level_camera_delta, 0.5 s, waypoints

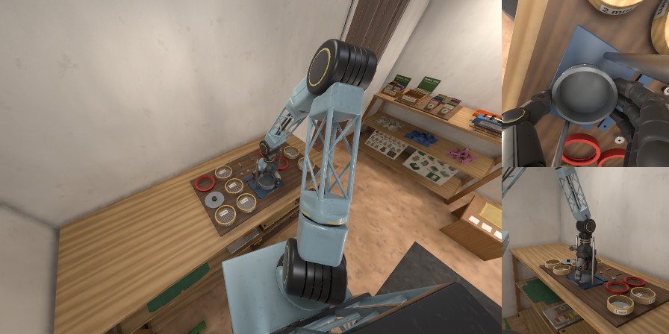R 98 826 637, 1 100 0, -87 1 49, 105, tips 0 -66 176, 30 57 178, 0 62 178, -30 55 178. Head -17 48. Camera 884, 0 74 67, 100 0 0

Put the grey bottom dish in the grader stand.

R500504500500500500486t500501500i500500501m500500501r500501500
